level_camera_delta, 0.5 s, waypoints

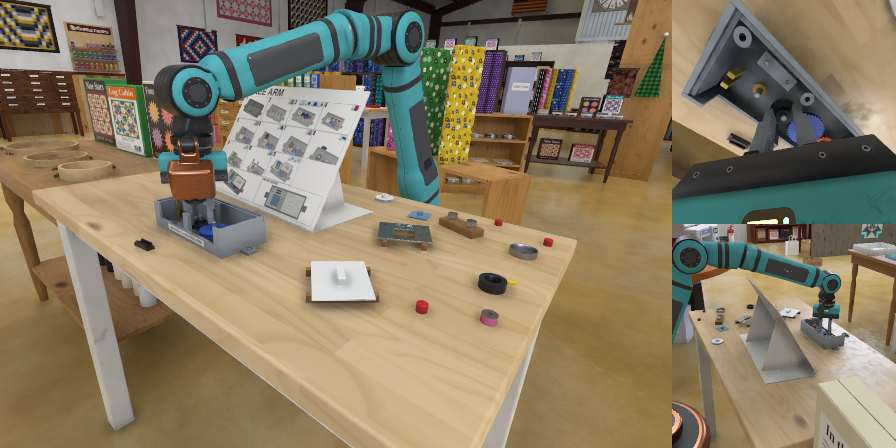R -248 245 644, 1 100 0, 96 -1 29, 25. Base. Camera 277, 1 36 93, 100 -4 0

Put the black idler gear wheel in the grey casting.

R532452496500500500499 B500500500
